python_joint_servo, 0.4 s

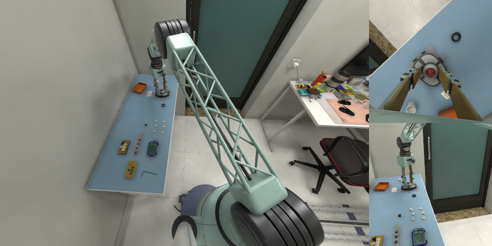R joints -27 71 55 0 55 166, 951 478 55, 0 0 -100, -66 75 0, 62. Torso joints 228. Camera 51 214 845, 56 3 -83, 5 -100 0
arm.servo_j([-0.478, 1.234, 0.953, 0.004, 0.956, 2.896])
arm.gripper.move(0.062)
torso.move(0.228)

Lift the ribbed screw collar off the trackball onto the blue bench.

arm.servo_j([-0.479, 1.234, 0.952, 0.004, 0.957, 2.897])
arm.gripper.move(0.041)
